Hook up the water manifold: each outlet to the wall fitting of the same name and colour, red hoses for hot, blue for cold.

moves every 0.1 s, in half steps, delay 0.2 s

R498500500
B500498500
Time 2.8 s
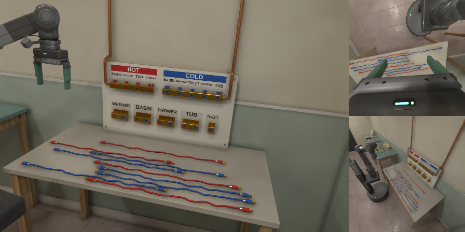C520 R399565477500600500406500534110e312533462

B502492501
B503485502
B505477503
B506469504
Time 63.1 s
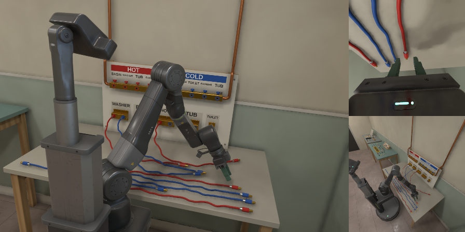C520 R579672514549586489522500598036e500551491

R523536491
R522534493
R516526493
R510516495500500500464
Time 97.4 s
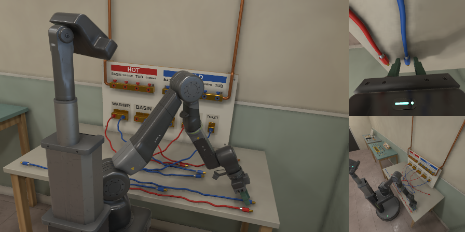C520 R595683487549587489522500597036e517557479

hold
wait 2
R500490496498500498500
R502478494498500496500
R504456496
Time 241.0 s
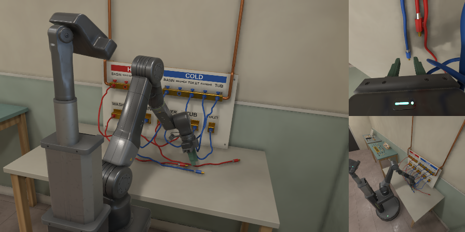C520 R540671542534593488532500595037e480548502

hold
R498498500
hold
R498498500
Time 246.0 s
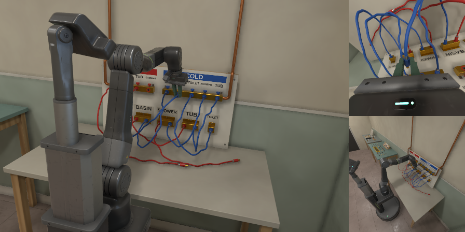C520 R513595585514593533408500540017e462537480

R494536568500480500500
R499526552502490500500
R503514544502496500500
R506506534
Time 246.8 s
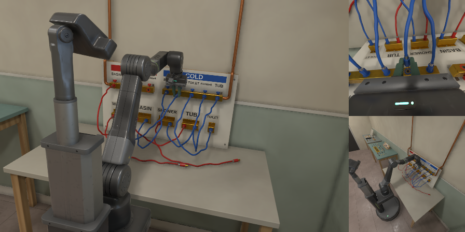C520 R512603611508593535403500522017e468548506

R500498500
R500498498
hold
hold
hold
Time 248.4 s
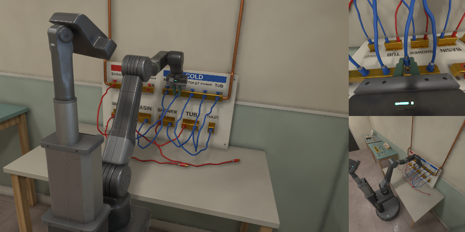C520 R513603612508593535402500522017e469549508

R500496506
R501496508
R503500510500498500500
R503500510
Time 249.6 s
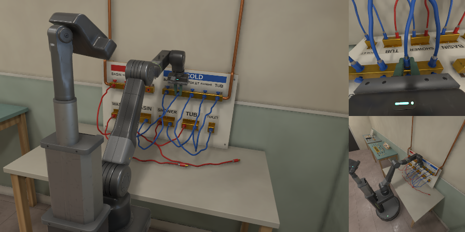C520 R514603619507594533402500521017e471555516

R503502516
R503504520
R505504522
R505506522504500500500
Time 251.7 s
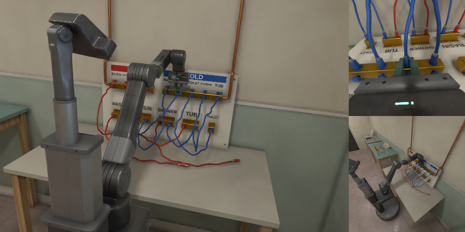C520 R515603621506595530402500521017e472558520

R499494492
R497484488500502500500
R495474482500506500500
R492454468500514500500
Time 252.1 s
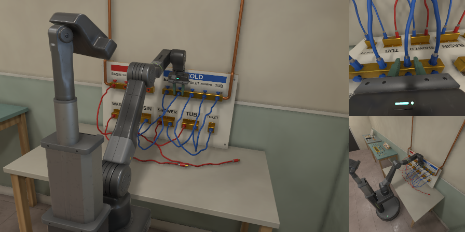C520 R515602620506595530402500521037e472557519

R489440449500522500500
R483442417502530500500
R481454391504536498500
R480468375504540498500
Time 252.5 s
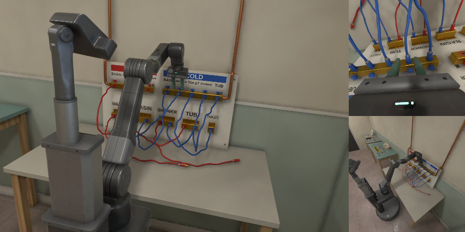C520 R513593612510595530406500534037e469552513

R482486373504542498500
R484508373504542496500
R484528375504544496500
R486548379504544496500
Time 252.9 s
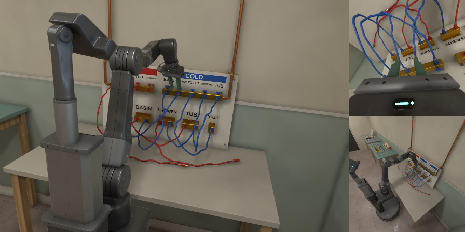C520 R509587585521594529420500561037e462539487

R489562382502542496500
R491574390502542496500
R493582396502542496500
R494588402500540496500
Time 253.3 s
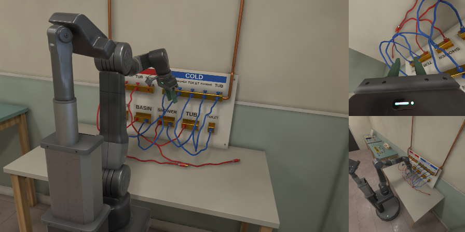C520 R506599559533592523444500583037e456533463

R494592406500540498500
R494598410502540496500
R497602414502538496500
R499604420500538496500
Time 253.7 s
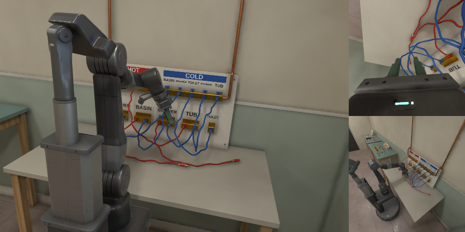C520 R505618538541590512472500596037e454533451

R502608430500540496500
R505616454500542494500
R509616481500542494500
R512592531500532496500
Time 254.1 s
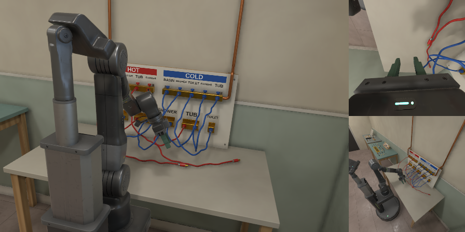C520 R505642522546589500501500600037e454533452

R515562571500520498500
R515534583500510498500
R513514575
R510504567
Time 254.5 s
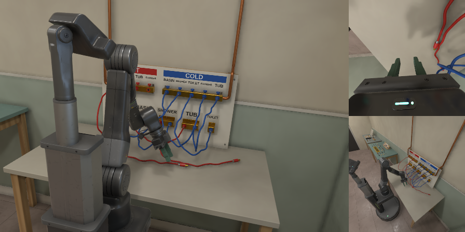C520 R508660530548587489522500598037e458537481

R508502564
R510504561
R510506560
R513512551
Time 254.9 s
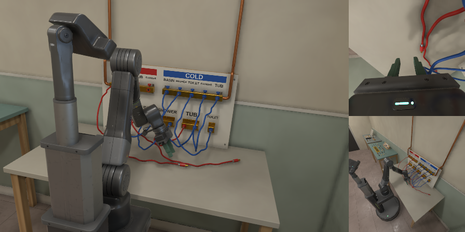C520 R510661545548587489522500598037e460541494

R515518541500500498500
R518526529
R521532517
R518530505
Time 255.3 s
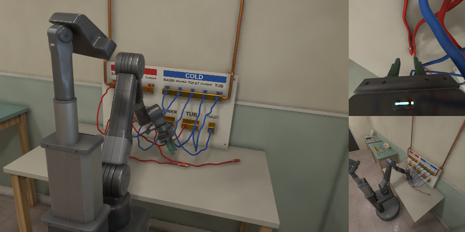C520 R513665556549587489522500597037e462546504

R514522499
R508512496
R502504498
hold
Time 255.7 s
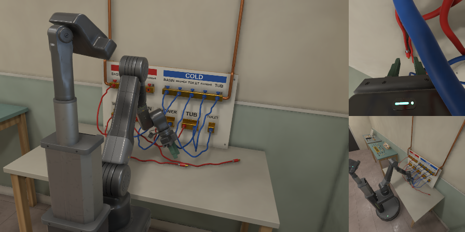C520 R517671558549587489522500598037e465550510

hold
hold
hold
hold
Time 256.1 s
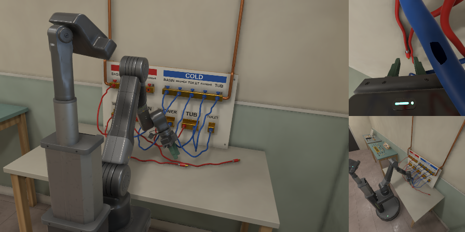C520 R517671558549587489522500598037e465550511

R506504496500498500497
R512510495500496500493
R520520495500494500500
R526528492500494500500
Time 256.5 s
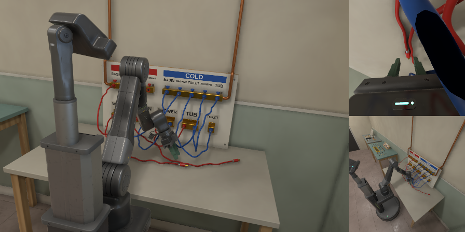C520 R518672557549587489521500598037e466551511

R527536490500494500500
R523534489
R511522479
R498510470
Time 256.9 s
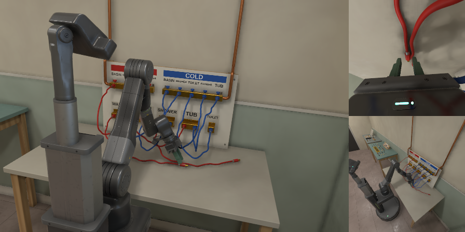C520 R523679556549587491517500599030e470553514

R494508476
R497510490500500500471
R500510500
hold
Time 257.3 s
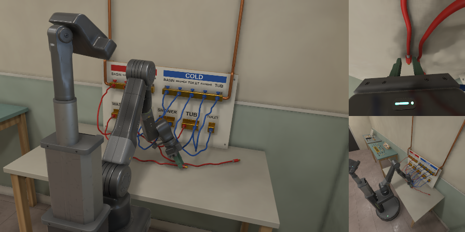C520 R524682552549587492517500599030e472554514

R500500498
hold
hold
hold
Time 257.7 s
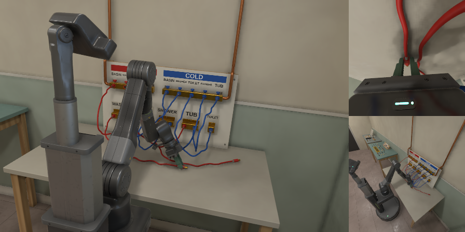C520 R524683552549587491517500599017e472555515

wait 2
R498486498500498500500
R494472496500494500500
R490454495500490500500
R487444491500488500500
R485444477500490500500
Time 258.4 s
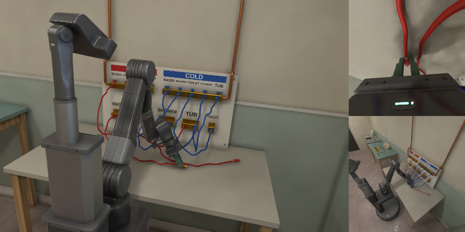C520 R523680552549587492515500599017e471553513

R482454463500490500500
R479474449500492500500
R480494439
R482506435
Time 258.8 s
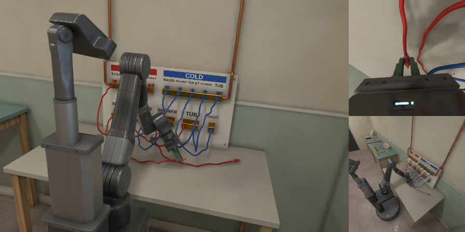C520 R520669547550587497506500600017e467545501

R480510433
R469506426500496500500
R455494421500492502500
R432462438500484502500
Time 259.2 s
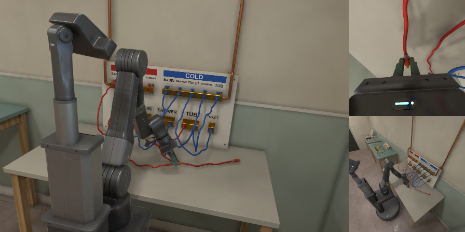C520 R516670534550587497505500600017e465541493

R414432467500474500500
R410412502500470500500
R414404528498470500500
R419402547498470502500
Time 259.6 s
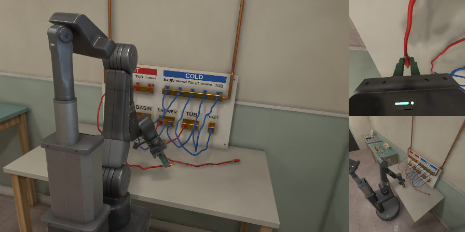C520 R502662521550587504492500600017e457535473

R424400559498470502500
R428400565500472502500
R428400567500472500500
R428402567500470500500
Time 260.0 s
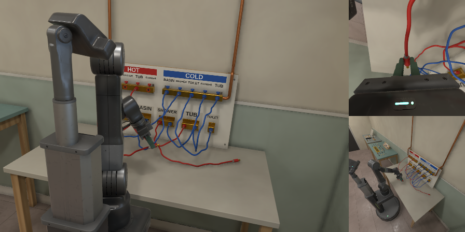C520 R485641529548587515470500596017e454533450

R428404569500470502500
R428408573500470502500
R429412577500470500500
R429418581500470500500
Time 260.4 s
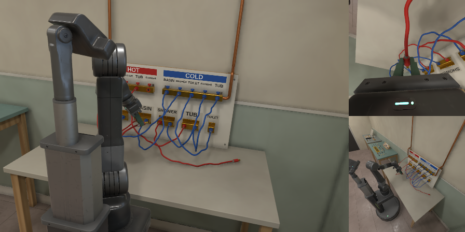C520 R469619544543587525450500587017e456533446

R431424587500468500500
R432432596500468500500
R432444604502468502500
R437462614502466502500
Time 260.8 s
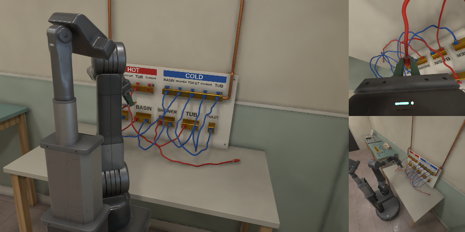C520 R453601562537587533432501573017e453533455

R443478620502466500500
R448490624500468500500
R450500623500468500500
R458518621502468500500
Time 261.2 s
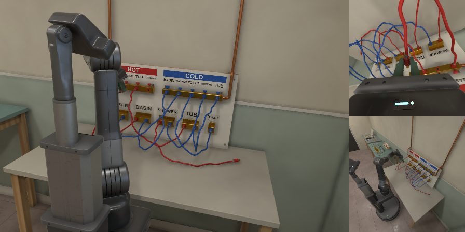C520 R439592586527587542416500554017e445535473

R467534614502468502500
R482542593502474502500
R492542571502480502500
R501530554502488502500
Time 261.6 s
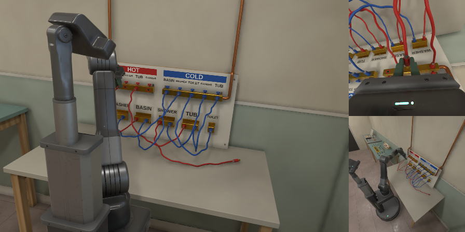C520 R429596613516587546405501532017e438543495

R507514546502494500500
R508504534
R507500522
R507498512
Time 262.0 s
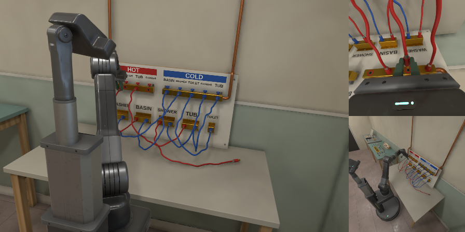C520 R429603627511587548402500522017e436549507

R504498506
R502498502
hold
hold
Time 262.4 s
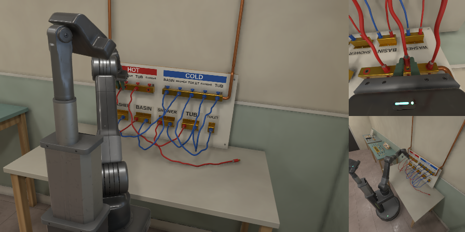C520 R430603630511587549402500522017e436551510

hold
hold
R502496498
R504496498
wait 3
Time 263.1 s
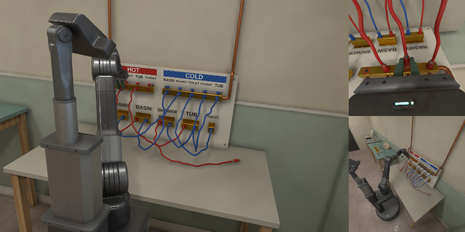C520 R430603631511587549402500522017e436552511

R502504496
R500510494
R499518492
R499524490
R502526496500500502500
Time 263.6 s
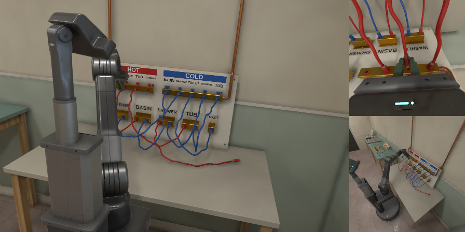C520 R430604631511587549402500522017e436551510

R502524504
R505516514
R507506520
R507498520
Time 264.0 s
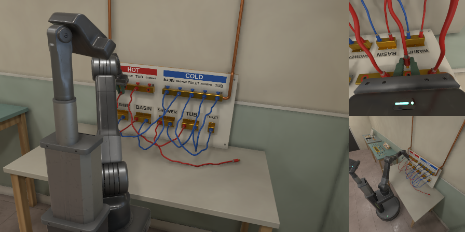C520 R430610630511587549402500522017e436552511

R507496520
R507496518
R505498514
R505498510
